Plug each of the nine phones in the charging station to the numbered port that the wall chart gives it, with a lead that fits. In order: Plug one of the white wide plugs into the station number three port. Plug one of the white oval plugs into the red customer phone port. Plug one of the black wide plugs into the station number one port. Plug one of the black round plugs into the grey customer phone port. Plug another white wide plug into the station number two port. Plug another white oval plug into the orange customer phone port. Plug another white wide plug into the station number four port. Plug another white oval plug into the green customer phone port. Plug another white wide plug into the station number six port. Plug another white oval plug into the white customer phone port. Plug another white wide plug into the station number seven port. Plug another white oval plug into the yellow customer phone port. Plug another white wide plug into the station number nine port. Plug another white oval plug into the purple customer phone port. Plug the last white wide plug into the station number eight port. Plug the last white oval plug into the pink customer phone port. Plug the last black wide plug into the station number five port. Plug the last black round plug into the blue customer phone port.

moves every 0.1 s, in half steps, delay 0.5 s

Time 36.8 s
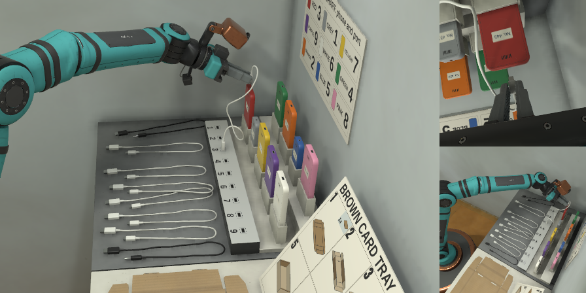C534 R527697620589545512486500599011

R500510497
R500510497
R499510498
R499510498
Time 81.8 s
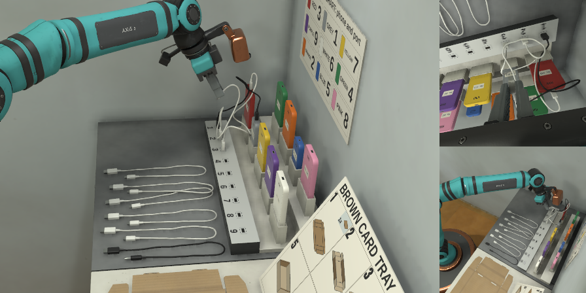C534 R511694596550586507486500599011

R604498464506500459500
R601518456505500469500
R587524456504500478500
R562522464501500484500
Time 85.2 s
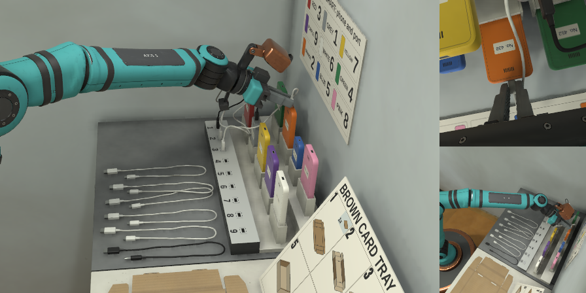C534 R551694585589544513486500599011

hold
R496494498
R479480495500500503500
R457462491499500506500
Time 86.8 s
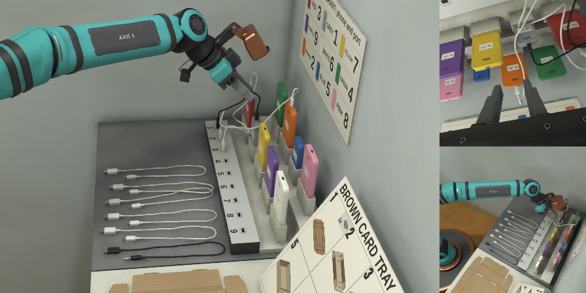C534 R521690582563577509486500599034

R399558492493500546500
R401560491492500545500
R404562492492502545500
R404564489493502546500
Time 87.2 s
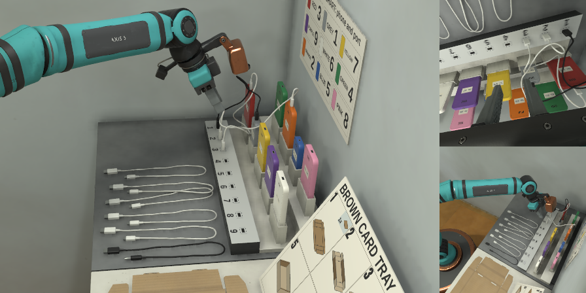C534 R502699580540591506486500599034

R405564491493502546500
R405564491493500546500
R405562491492500545500
R405562491494500543500
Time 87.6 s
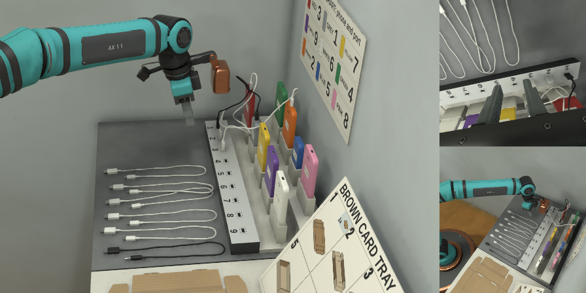C534 R485710579514599502486500599034

R407560492494500543500
R409558493494500543500
R419550493493500539500
R431542492494502533500
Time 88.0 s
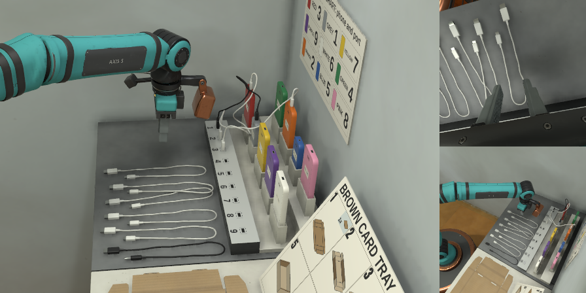C534 R468721578487599498486500599034

R451530493496502525500
R467520494497502517500
R483510497499500508500
hold
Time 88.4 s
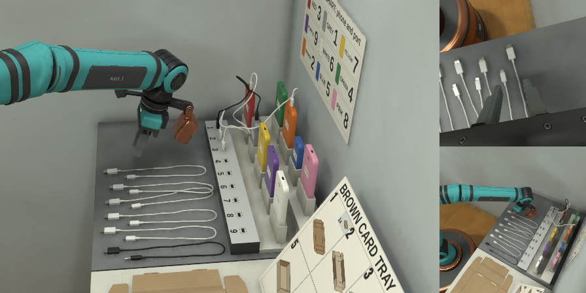C534 R451731577462592494486500599034

hold
R500498497
hold
R498500497500500500495
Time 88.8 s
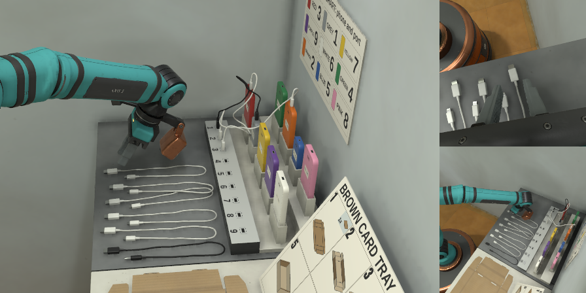C534 R444736577451587493486500599034

R485510496500494500500
R473522497500488500500
R472530498500488500500
R479530498
R488528496
R492524496
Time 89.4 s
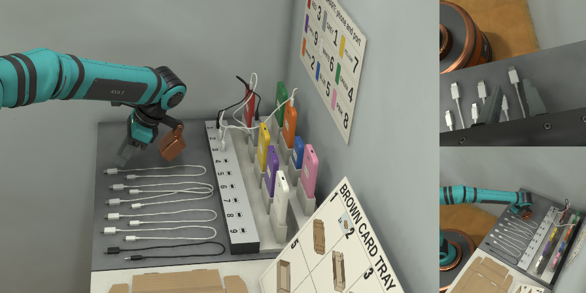C534 R444736577451587493486500599029

R496514498
R499506498
hold
R499498498501498502471
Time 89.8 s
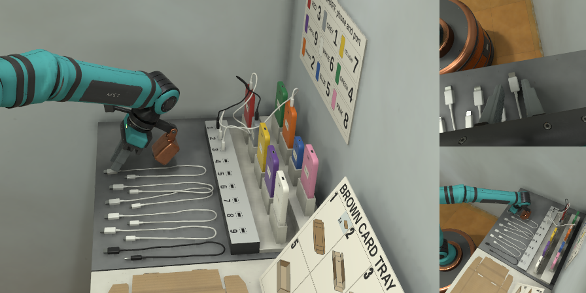C534 R440742577451587490480501598029

R499498498
hold
hold
hold
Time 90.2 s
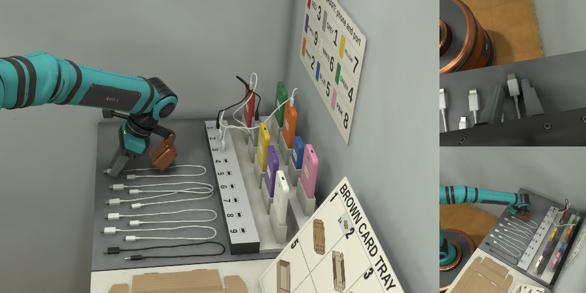C534 R439745576451587490480500598029

hold
R507478500502500489500
R516458501505500479500
R529442504507502468500
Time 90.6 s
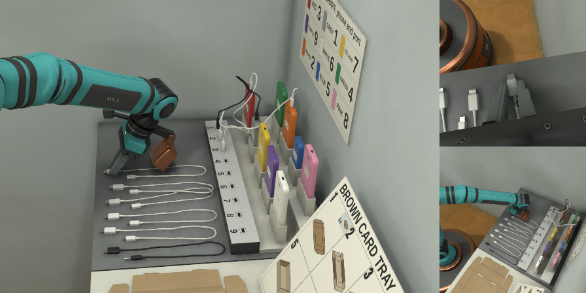C534 R439745576451586490479500598015

R542446507508502463500
R555460513507502458500
R563472517508502455500
R569480518508502455500
R571482518508502455500
R571482518508502455500
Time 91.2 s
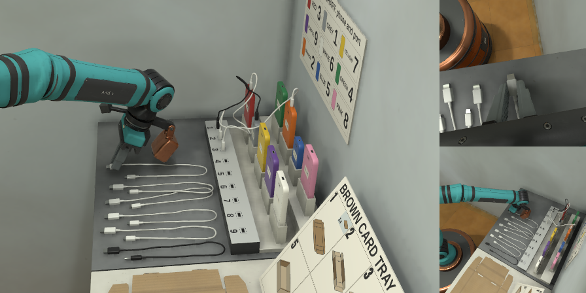C534 R442738577462592492480500598015

R571480518509502454500
R571480518509502454500
R571478518509502454500
R571478518508502455500
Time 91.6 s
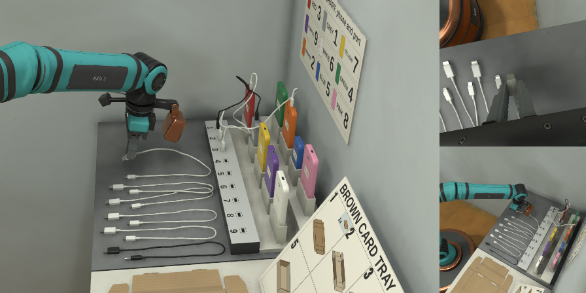C534 R454733580487599497481501598015

R570478519508502455500
R570478519508502455500
R569478518508502455500
R570476517508502455500
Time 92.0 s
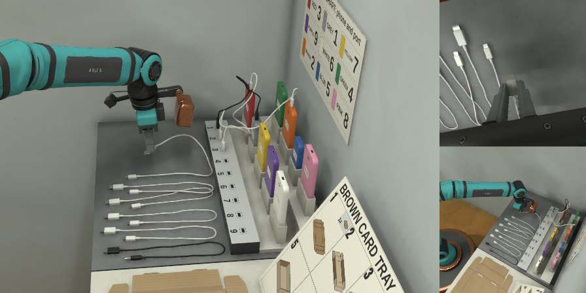C534 R467730584515599502483501599015

R571476514508502455500
R573482507508502455500
R575490496507502454500
R580504478507500454500
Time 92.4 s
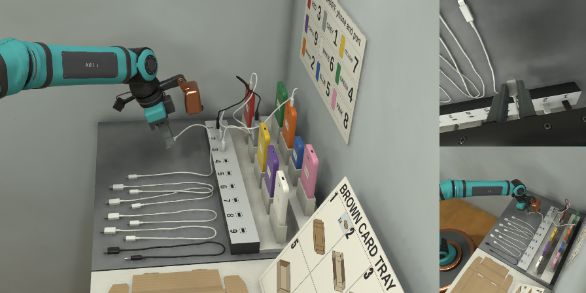C534 R480726587540591506485501599015

R582516464508500455500
R575522457507500461500
R563522461506500467500
R547516470503500476500
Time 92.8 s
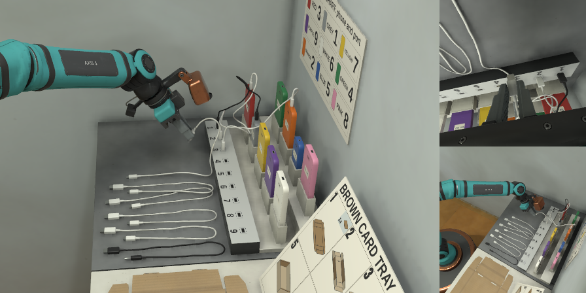C534 R492723590563577509486500599015

R531510478503500483500
R516504489
hold
R500498497
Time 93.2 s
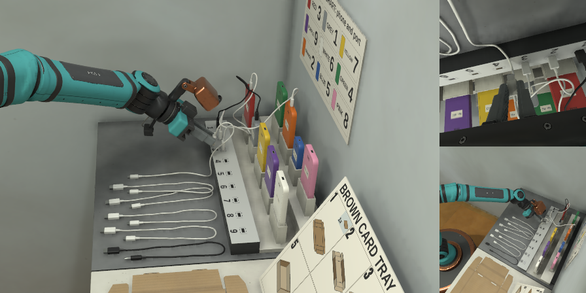C534 R506726584581558511486500599015

hold
hold
R500500497
R500504497
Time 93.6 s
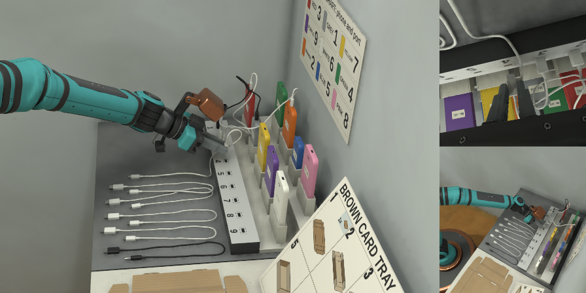C534 R512728581586550512486500599015

R499508498499500498500
R499508498
R499510498
R500510497
R499510498
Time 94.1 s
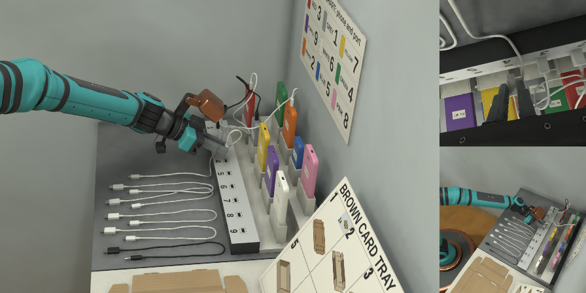C534 R512728581586550512486500599015

R499510498
R499510498
R499510498
R500512497
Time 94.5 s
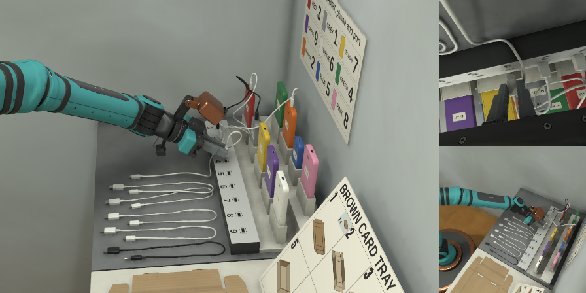C534 R512730581586549512486500599015

R500514497
R500516497
R500518497
R500518497
